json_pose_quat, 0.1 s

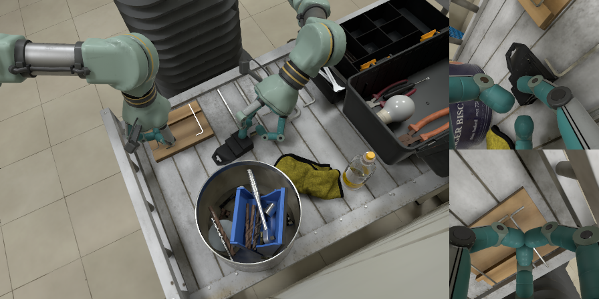R 468 -206 49, -1 -13 -99, -90 -42 7, 0, tips 0 -8 132, 7 4 132, -6 4 133. L 550 -28 36, 10 -78 -62, -92 16 -35, 10, tips 0 0 146, 16 -10 109, -16 -9 108. Base. Camera 858 -147 643, -43 9 -90, 44 89 -12
{"right": {"position": [0.468, -0.206, 0.049], "rotation": [0.058, 0.843, -0.535, 0.029], "gripper": 0.000, "thumb": [0.000, -0.008, 0.132], "index": [0.007, 0.004, 0.132], "middle": [-0.006, 0.004, 0.133]}, "left": {"position": [0.550, -0.028, 0.036], "rotation": [0.208, 0.522, -0.732, 0.385], "gripper": 0.010, "thumb": [0.000, 0.000, 0.146], "index": [0.016, -0.010, 0.109], "middle": [-0.016, -0.009, 0.108]}, "base": [0.000, 0.000, 0.000]}

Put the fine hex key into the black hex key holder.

{"right": {"position": [0.480, -0.201, 0.053], "rotation": [0.051, 0.790, -0.610, 0.027], "thumb": [0.000, 0.000, 0.127], "index": [-0.004, -0.002, 0.123], "middle": [0.004, -0.002, 0.124]}, "left": {"position": [0.548, -0.028, 0.023], "rotation": [0.210, 0.526, -0.734, 0.376], "gripper": 0.023, "thumb": [0.000, 0.020, 0.155], "index": [0.016, -0.010, 0.108], "middle": [-0.016, -0.010, 0.108]}}
